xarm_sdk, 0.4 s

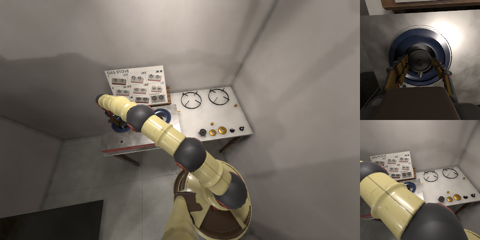R 481 670 97, 1 0 -100, 18 -98 0, 70. Base. Camera 42 203 955, 48 1 -88, 3 -100 1
arm.set_servo_cartesian([481.0, 670.4, 96.7, -180.0, -0.3, 10.2])
arm.set_gripper_position(454)
base.move(0.0, 0.0, 0.0)

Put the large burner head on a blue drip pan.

arm.set_servo_cartesian([481.4, 669.9, 96.5, -180.1, -0.2, 10.2])
arm.set_gripper_position(519)
base.move(-0.1, 0.2, 0.0)
